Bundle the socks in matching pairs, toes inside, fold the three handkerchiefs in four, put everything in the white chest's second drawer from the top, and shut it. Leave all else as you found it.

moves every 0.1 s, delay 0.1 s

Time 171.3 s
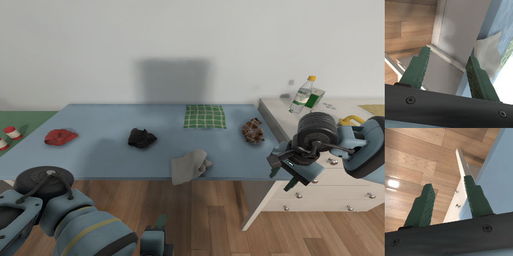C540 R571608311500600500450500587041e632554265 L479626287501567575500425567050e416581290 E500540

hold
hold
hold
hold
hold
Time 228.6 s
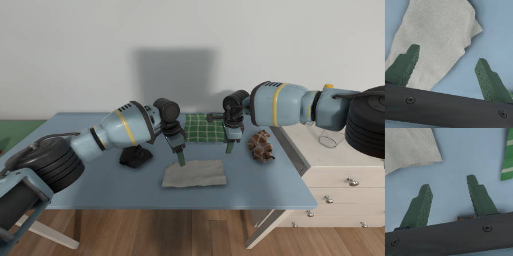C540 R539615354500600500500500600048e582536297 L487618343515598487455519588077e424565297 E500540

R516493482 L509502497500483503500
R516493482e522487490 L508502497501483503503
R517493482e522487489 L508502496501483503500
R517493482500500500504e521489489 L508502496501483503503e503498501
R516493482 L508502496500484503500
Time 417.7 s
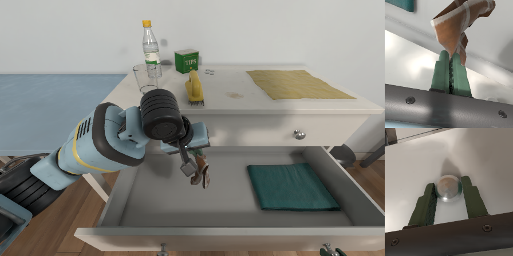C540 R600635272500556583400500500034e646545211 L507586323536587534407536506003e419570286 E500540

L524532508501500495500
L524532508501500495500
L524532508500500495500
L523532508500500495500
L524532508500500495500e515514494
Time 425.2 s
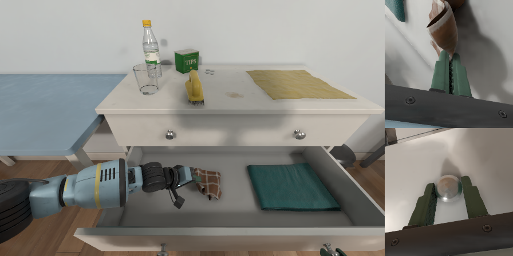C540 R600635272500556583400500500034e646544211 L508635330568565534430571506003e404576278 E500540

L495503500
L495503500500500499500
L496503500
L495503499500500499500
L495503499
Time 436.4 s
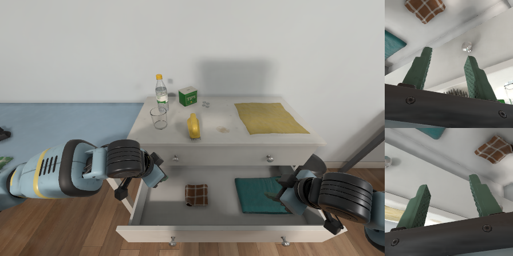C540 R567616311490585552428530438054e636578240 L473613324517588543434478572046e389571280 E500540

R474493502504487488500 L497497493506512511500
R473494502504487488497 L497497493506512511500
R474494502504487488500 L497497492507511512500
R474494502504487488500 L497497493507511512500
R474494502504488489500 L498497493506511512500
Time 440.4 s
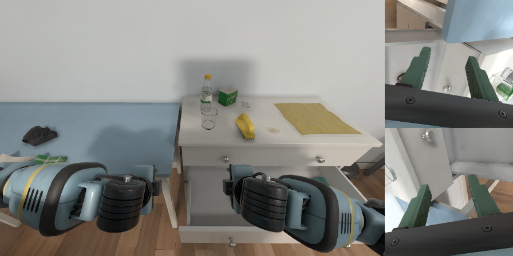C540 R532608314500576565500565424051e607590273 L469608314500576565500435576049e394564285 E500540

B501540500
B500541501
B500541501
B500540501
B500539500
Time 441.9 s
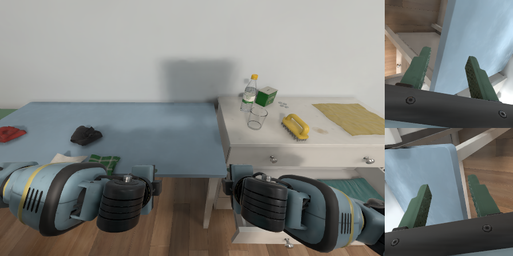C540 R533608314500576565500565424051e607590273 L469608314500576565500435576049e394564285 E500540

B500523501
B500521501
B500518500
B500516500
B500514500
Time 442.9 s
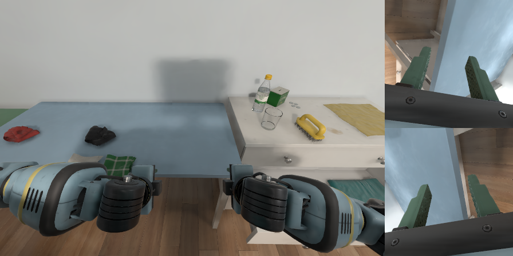C540 R533608314500576565500565424051e606590273 L469608314500576565500435576049e392564285 E500540

B501502500
B502504500
B502508500
B503512500
B505515500
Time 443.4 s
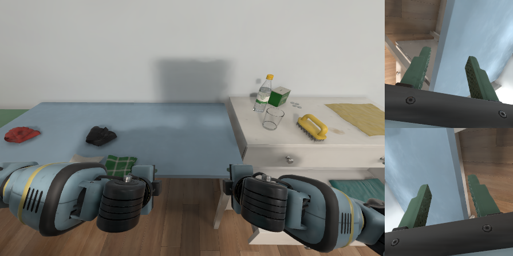C540 R532608314500576565500565424051e605590273 L469608314500576565500435576049e392564285 E500540

L499500500 B506518500
B507521500
B507523500
B508525501
B509528501
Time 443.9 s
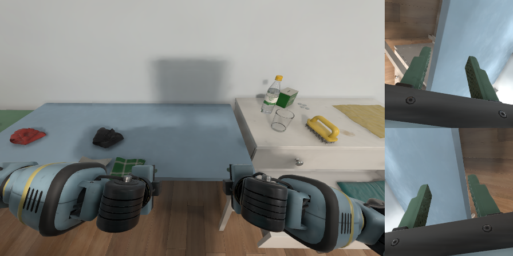C540 R532608314500576565500565424051e607590272 L469608314500576565500435576049e393564284 E500540

B510530500
B510533500
B511534500
B512536500
B512537500
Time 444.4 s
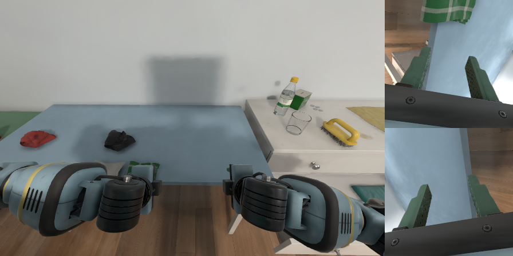C540 R532608314500576565500565424051e607590272 L469608314500576565500435576049e394564284 E500540

B512538500
B512539500
B513540500
B513540501
B513540501
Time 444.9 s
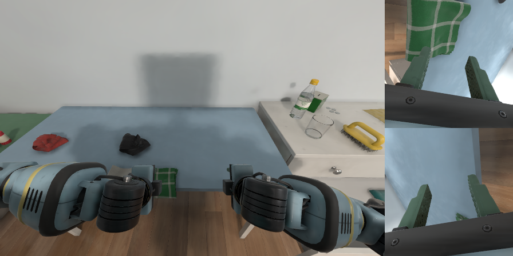C540 R532608314500576565500565424051e607590272 L469608314500576565500435576049e394564284 E500540

B512539500
B512538500
B512538500
B512537500
B512536500
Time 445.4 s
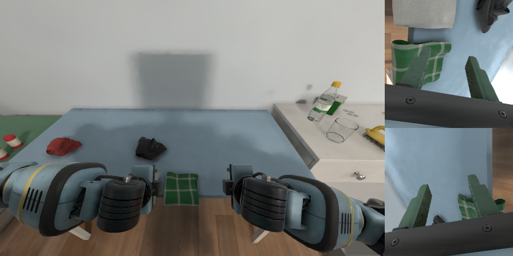C540 R532608314500576565500565424051e607590272 L469608314500576565500435576049e394564284 E500540

B511534500
B510533500
B510531500
B509528500
B508525500
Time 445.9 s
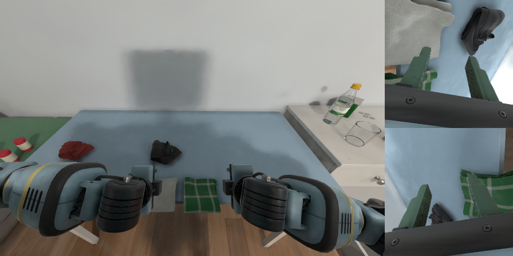C540 R533608314500576565500565424051e607590272 L469608314500576565500435576049e394564284 E500540

B507523501
B507520501
B506518500
B505515500
B503511500
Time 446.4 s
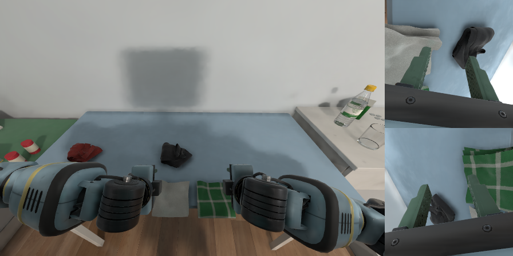C540 R533608314500576565500565424051e606590272 L469608314500576565500435576049e393564284 E500540

B502508500
B502505500
hold
hold
hold
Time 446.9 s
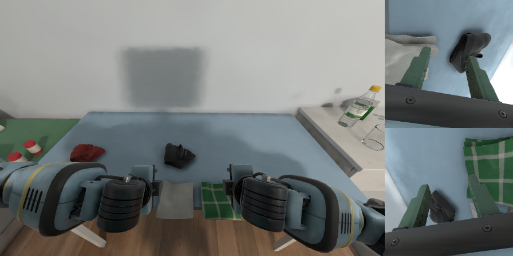C540 R533608314500576565500565424051e605590273 L469608314500576565500435576049e392564285 E500540

hold
hold
hold
hold
R500501499501500500495 L501501499501500500497
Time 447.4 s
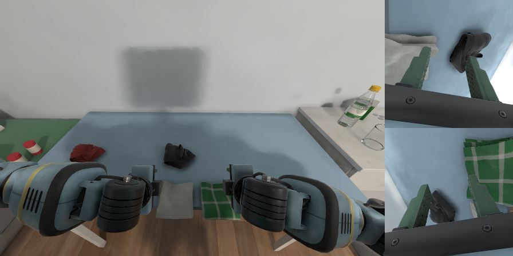C540 R532608314500576565500565424051e605590273 L469608314500576565500435576049e392564285 E500540

R499505496508499500500 L505505497508501500500
R499510493515499500496 L510509494515502500497
R499512491518499501500 L513511491518503499500
R498511491518498501496 L513511491518503499496
R498511490518498501500 L512511491518503499500
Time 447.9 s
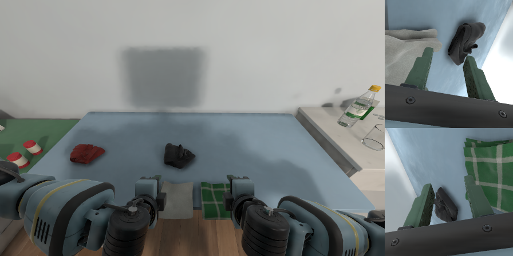C540 R532612311499561579501579439038e607593268 L473612311503561580502420561038e396570285 E500540

R498510490519498501497 L512510491519503499496
R498510490519498501500 L513510490519503499500
R498510488519498501500e503510485 L513510488518504499500
R496509478517497501500 L511509478517505498500e511531487
R493508467516494501500 L508508467516506498500e504539476
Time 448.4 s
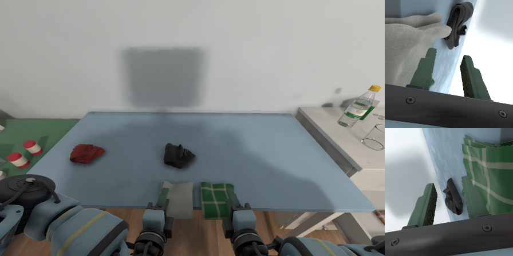C540 R531618304495531595501595469035e610600258 L480618305509531595503405531034e405582285 E500540

R492507462516493502500 L507508461515507498500e500539471
R493508464514493502505 L507508463514507498506e498534471
R495512477507493501500 L504511477508507499500e490521475
R498516491501492500506 L501515492501508500506e482508482
R499518499497492499500 L500516499497508501500e479501486
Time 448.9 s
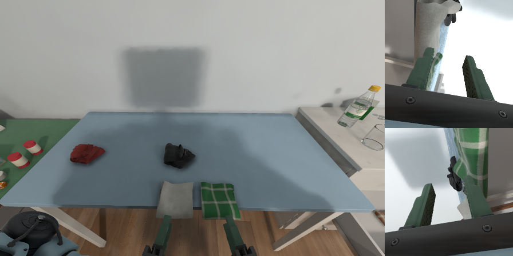C540 R527623288481511598502599490046e611605250 L483623289522510597503401510046e405600271 E500540

R500518500496492499506 L500517499496508501505e480499486
R500518500496492499500 L500517499496508501500e480498486
R500518500496493499500 L500516500496508501500e482498487
R498511508498496499500 L502510508
R497503517 L504504516
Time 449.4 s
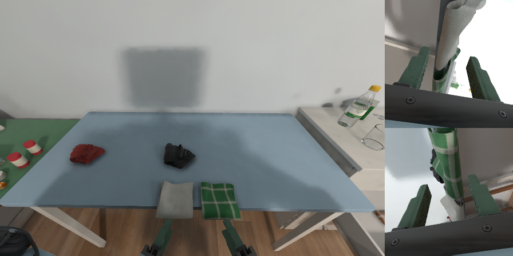C540 R527633288469517593505599484052e616600249 L483632289535517592506402516052e395600264 E500540

R496500521 L505501520
R496500519 L504500519
R497500511 L503500512
R499500503
L500500500
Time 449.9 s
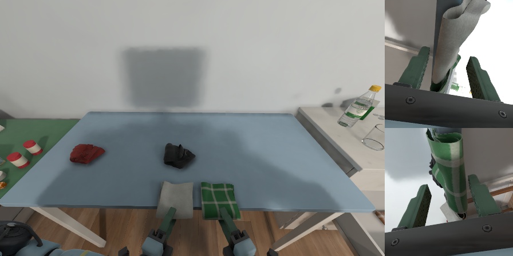C540 R525633297468517593506599484052e615599253 L485632297535517592506402516052e395598266 E500540

R500500500
hold
hold
hold
L499500500
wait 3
R499500505500499500490 L502500506500500500488
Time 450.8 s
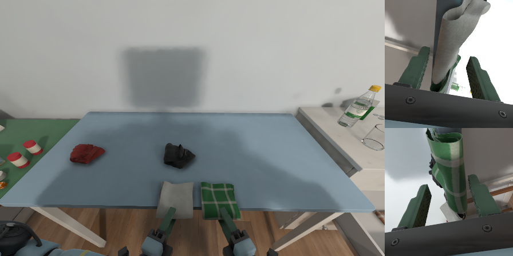C540 R525633297468517593506599484052e615599253 L485632297535517592506402516052e395598266 E500540

R497499509 L504500510
R498499508 L503500508
L501500503
hold
hold
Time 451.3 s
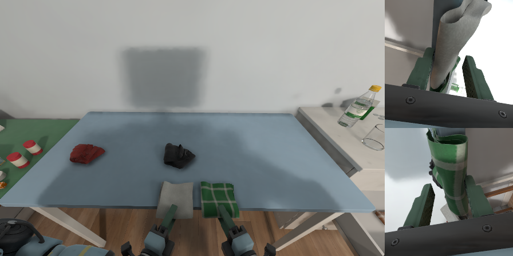C540 R525633299468517593506599484042e615599254 L486632300535517592506402516040e395598267 E500540

hold
hold
R500500500499500500460 L500500500500500500460
R500500500499500500460
R500500500500500500460
hold
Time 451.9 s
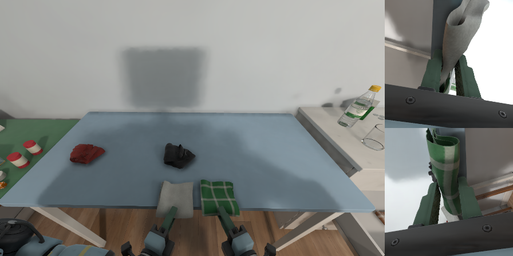C540 R525633299468518593506598483018e615599254 L486632300535517592506402516011e395598267 E500540

hold
hold
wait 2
R500493502494500500500e502493506 L500493502494500500500e497491506
R500485503489501500500e505487510 L500486503488500500500e493484510
R500480504486500500500 L500482503485500500500
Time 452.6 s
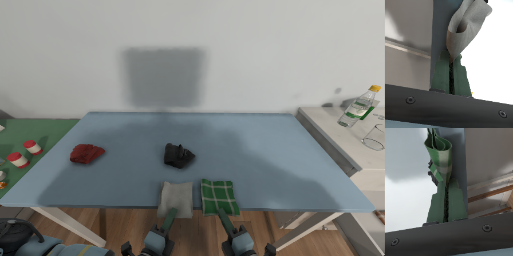C540 R525632300468520592506598480002e615598255 L486631300535520591506402519003e395596268 E500540

R500482503486500500500 L500484502485500500500
R500485503486500500500 L500485503486501500500
R500488503485500500500 L500488504485500500500
R500489504484500500500 L500489504484500500500
R500489503484500500500 L500489503484500501500e497479513
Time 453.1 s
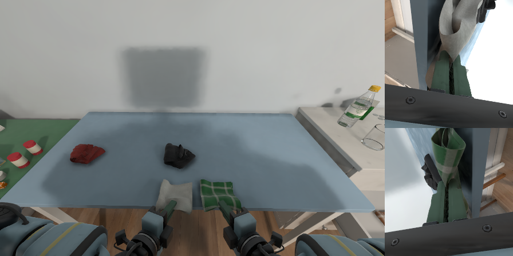C540 R525623301468544584505589456002e618590260 L486623302536544582507411545003e391587273 E500540

R500488503484500500500 L500489503485500501500e498477514
R500489503484500500500 L500489503485500500500
R500489503484500500500 L500489503484500500500
R500489502484500500500 L500489502484500500500
R500488501484500500500e501477513 L500488502484500501500
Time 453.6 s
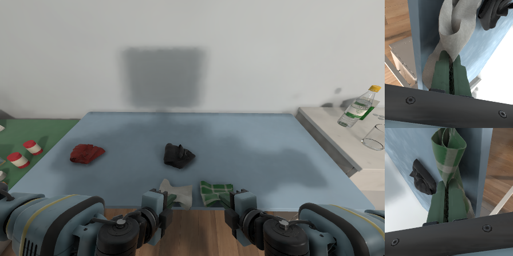C540 R525617303468566568505573432002e619580268 L486617304535566567507427568003e390576279 E500540

R501488502484500500500e501476512 L499488502484500501500
R503486502484500500500e503476509 L497486502484500500500
R506483501483500500500 L494483502483500500500
R507481501483500500500 L493481502483500501500
R507482501483500500500 L493481502483500501500
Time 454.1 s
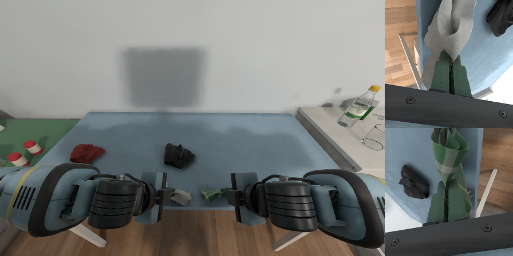C540 R526609304468582546504550414002e620568273 L484609305535582545508450586003e388564282 E500540

R507481501483500500500 L493481502483500500500
R507481501483500500500 L493481501483500500500
R507481501483500500500 L493481501483500500500
R507480501483500501500 L493481501483500500500
R507480501484500501500 L493480501483500500500
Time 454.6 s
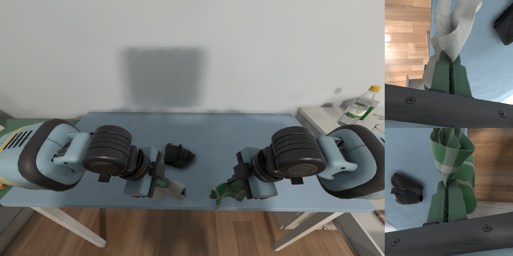C540 R530599305467592519504522402002e621558275 L481599306534592518508478597003e386555283 E500540

R506481501485500500500 L494481501484500501500
R504488500490500500500 L496487501490500501500
hold
R500500500
hold
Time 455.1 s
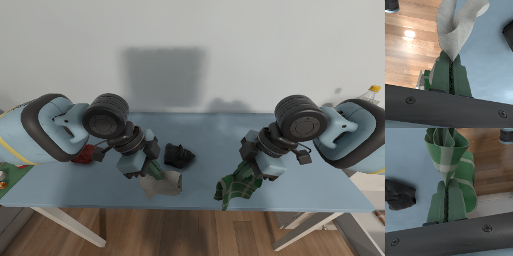C540 R532591305466594500504501400002e620555276 L478591307534594498508500600003e387551284 E500540

hold
hold
hold
hold
hold
